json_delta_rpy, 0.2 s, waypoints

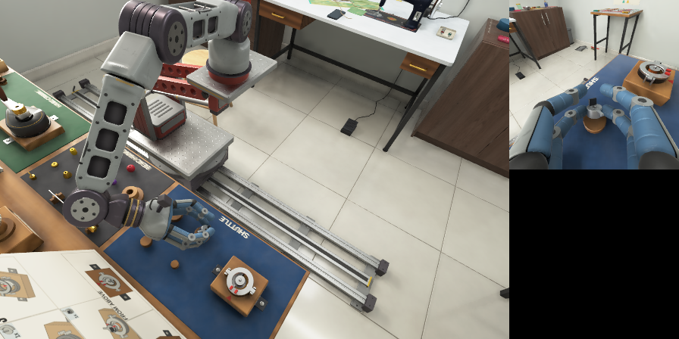R 663 -558 829, 70 56 -44, 62 -78 0, 18, tips 18 -17 146, 18 17 147, -18 19 147, -18 -18 147. Camera 886 -767 1426, -30 56 -77, 82 56 9

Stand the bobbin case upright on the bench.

{"arm": {"position": {"x": -1.8, "y": -1.1, "z": -4.1}, "rotation": {"roll": 0.1, "pitch": 0.0, "yaw": 0.0}, "thumb": {"thumb_x": 0.0, "thumb_y": -0.2, "thumb_z": 0.0}, "index": {"index_x": 0.0, "index_y": -0.2, "index_z": -0.5}, "middle": {"middle_x": 0.0, "middle_y": -8.6, "middle_z": -3.0}, "ring": {"ring_x": 0.0, "ring_y": 9.0, "ring_z": -3.0}}}
